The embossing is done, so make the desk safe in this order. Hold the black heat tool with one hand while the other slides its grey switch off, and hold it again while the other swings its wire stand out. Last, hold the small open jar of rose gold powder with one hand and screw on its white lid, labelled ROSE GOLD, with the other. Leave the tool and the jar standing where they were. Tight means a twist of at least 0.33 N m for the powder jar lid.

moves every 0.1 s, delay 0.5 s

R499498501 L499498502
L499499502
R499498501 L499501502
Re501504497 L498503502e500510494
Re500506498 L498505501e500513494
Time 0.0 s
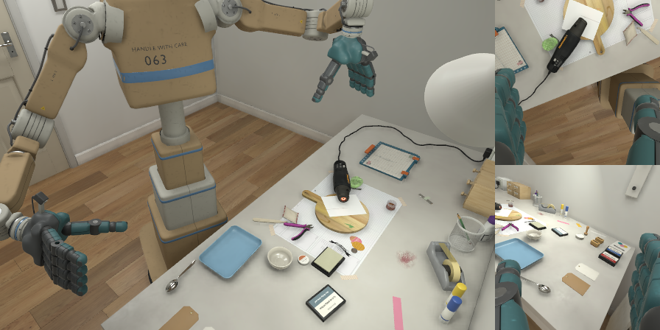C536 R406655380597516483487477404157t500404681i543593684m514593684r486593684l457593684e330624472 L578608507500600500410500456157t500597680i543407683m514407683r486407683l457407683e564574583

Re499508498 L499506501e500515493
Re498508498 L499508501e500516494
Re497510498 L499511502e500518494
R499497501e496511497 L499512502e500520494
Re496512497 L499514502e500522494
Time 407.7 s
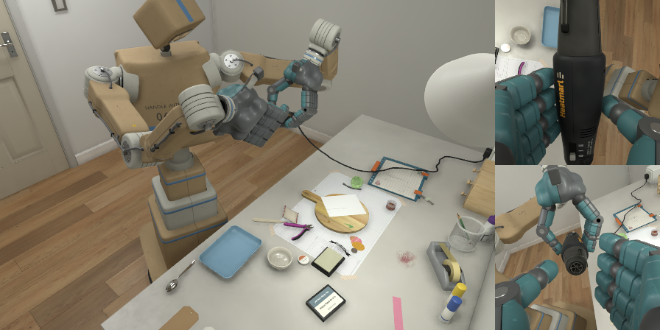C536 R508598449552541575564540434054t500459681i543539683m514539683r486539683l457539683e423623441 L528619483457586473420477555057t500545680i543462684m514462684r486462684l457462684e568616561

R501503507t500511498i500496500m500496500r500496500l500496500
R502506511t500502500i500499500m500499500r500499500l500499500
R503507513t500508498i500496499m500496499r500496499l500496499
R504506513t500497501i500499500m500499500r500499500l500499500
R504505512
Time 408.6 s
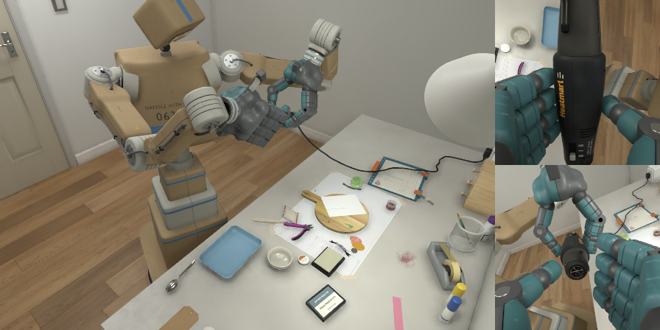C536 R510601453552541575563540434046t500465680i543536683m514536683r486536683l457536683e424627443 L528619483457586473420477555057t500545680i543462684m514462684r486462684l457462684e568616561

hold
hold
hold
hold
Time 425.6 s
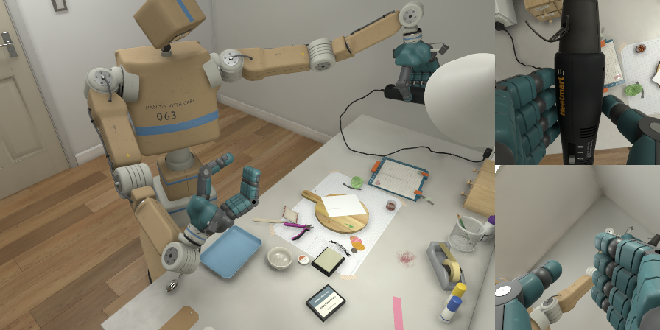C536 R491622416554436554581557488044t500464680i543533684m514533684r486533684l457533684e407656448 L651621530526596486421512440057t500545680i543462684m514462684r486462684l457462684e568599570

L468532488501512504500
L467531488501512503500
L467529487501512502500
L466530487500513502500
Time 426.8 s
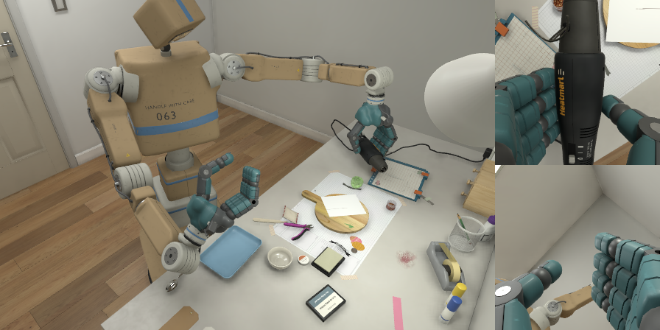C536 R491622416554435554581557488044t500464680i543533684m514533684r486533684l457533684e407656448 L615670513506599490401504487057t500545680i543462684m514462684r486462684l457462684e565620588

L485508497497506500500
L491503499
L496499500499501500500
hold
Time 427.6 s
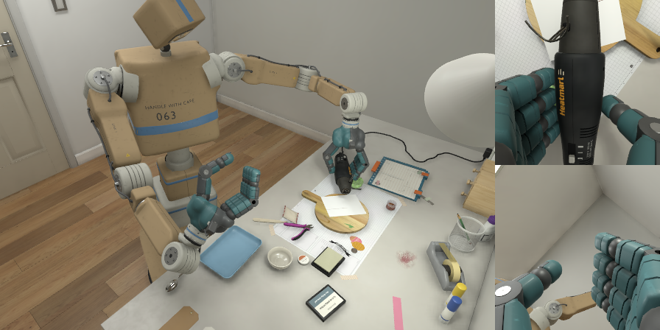C536 R491622416554436554581557488044t500464680i543533684m514533684r486533684l457533684e407656448 L594690505501599483401504515057t500545680i543462684m514462684r486462684l457462684e561631593

L500496502
hold
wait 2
L499499502
L499502502
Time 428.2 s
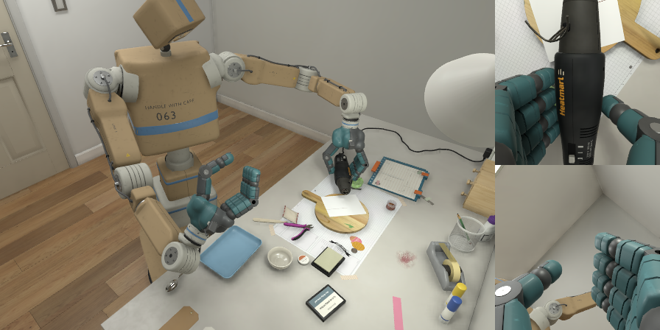C536 R491622416554435554581557488044t500464680i543533684m514533684r486533684l457533684e407656448 L594690504501598483401504515057t500545680i543462684m514462684r486462684l457462684e561631593

L498508503
L498512503501501500500
L498512503
L499510503
L499507503
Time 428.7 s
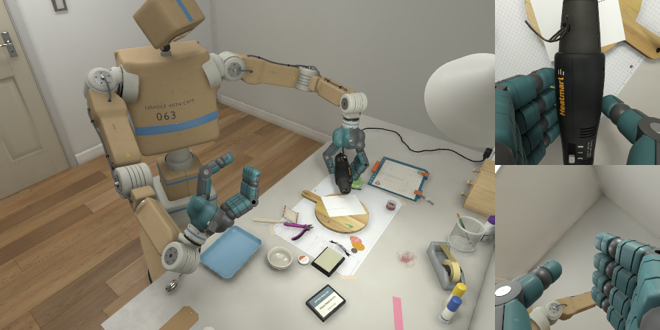C536 R491622416554435554581557488044t500464680i543533684m514533684r486533684l457533684e407656448 L594690505501598483401504515057t500545680i543462684m514462684r486462684l457462684e561631593

L499504502
L498501501
hold
L499498500
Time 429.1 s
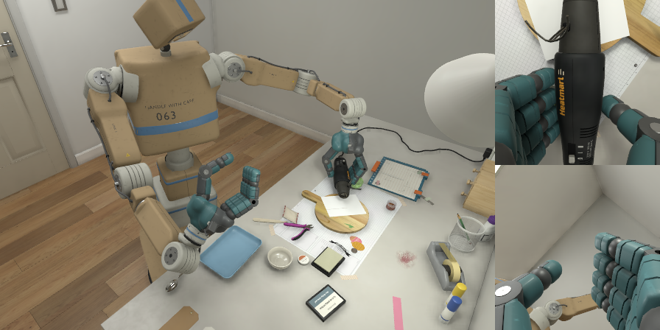C536 R491622416554436554581557488044t500464680i543533684m514533684r486533684l457533684e407656448 L594696505500599484401503516057t500545680i543462684m514462684r486462684l457462684e560636593

hold
L499498501
hold
hold
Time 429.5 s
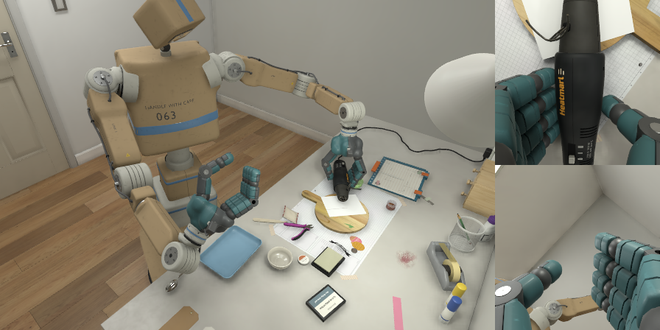C536 R491622416554436554581557488044t500464680i543533684m514533684r486533684l457533684e407656448 L594699506501599484401503516057t500545680i543462684m514462684r486462684l457462684e559638593

hold
L499499501t500481497i500507499m500507499r500508499l500512496
Lt500496500i500502500m500502500r500502500l500503500
Lt500501500i500499500m500499500r500499500l500499500
Lt500501500i500499500m500498500r500498500l500499500
L498499501t500502500i500498500m500498500r500498500l500498500
Lt500502500i500498500m500498500r500498500l500498500
Lt500507500i500492500m500491500r500491500l500492500
Lt500507500r500491500
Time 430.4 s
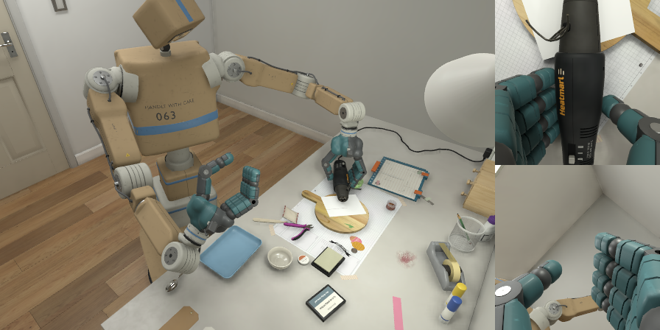C536 R491622416554435554581557488044t500464680i543533684m514533684r486533684l457533684e407656448 L594699506501599484401503516059t500546680i543461684m514461684r486461684l457461684e559639592

L499497501t500504500r500494500
Lt500501500m500498500
Lt500499500
hold
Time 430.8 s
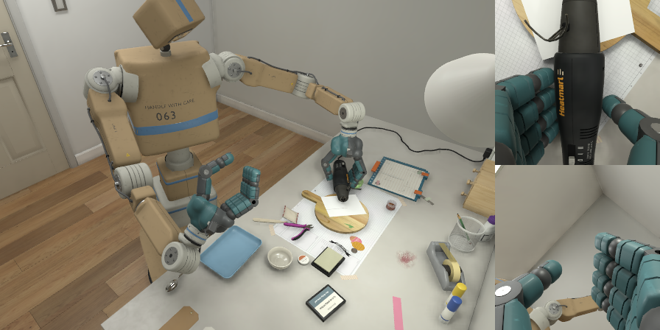C536 R491622416554435554581557488044t500464680i543533684m514533684r486533684l457533684e407656448 L594699506500599484401503516064t500548680i543459684m514459684r486459684l457459684e559639593

L499497501
hold
L499496502
L498492502
L498486503
L498476504
L499469506500499500500
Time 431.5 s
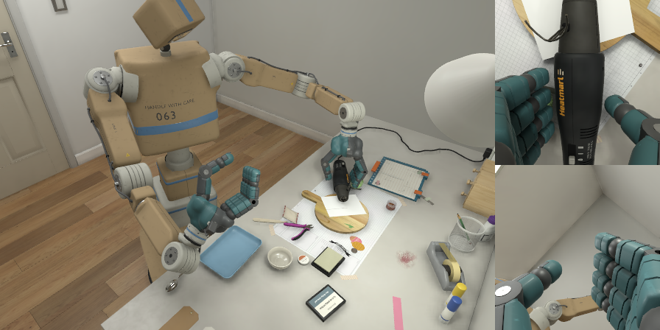C536 R491622416554435554581557488044t500464680i543533684m514533684r486533684l457533684e407656448 L594699506501599484401503516074t500552680i543452684m514452684r486452684l457452684e559638593

L501466507500498500500
L505469507500497499500
L513477507499493499500
L517486507499491499500
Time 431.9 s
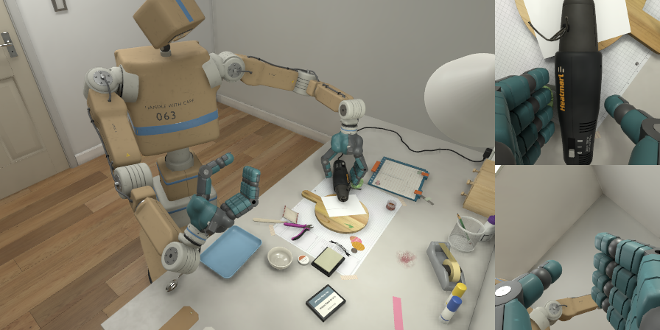C536 R491622416554435554581557488044t500464680i543533684m514533684r486533684l457533684e407656448 L594695506501599484401503516074t500552680i543452684m514452684r486452684l457452684e560636594

L510493505499494499500
hold
hold
hold
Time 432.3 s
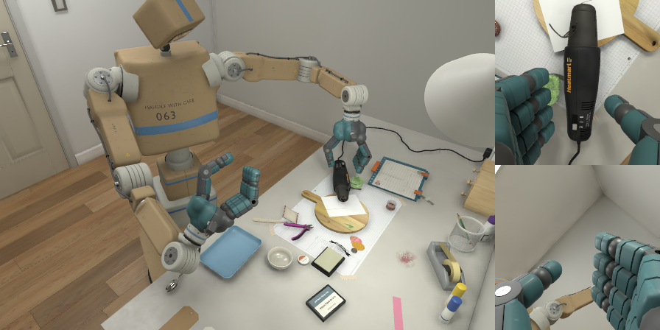C536 R491622416554435554581557488044t500464680i543533684m514533684r486533684l457533684e407656448 L596682508502599484401504512074t500552680i543452684m514452684r486452684l457452684e562622597

hold
L499498502
hold
L498498502
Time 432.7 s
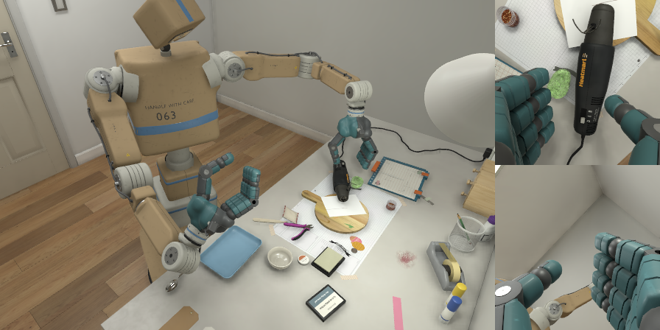C536 R491622416554435554581557488044t500464680i543533684m514533684r486533684l457533684e407656448 L600680510504598483400505505074t500552680i543452684m514452684r486452684l457452684e562617597

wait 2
L503498503500498499500
L509499504500495499500
L518500504499490498500
L525500506498486497500
L530500507498484496500
